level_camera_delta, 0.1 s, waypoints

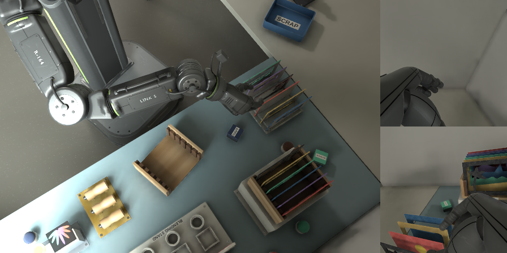R 162 874 417, 63 63 45, 56 4 -83, 20, tips 13 14 105, 13 58 105, 5 36 63, -8 33 56, -18 33 51. L 218 616 663, 46 50 -73, -85 2 -52, 81, tips 13 10 103, 18 -89 104, 3 -89 105, -11 -90 102, -24 -88 86. Base. Camera 1030, -1 94 35, 100 1 0

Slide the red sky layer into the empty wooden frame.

R508525483500501500486t500511500i500493500m500501500r500500500l500500501 L499500499500500500500 B500500500
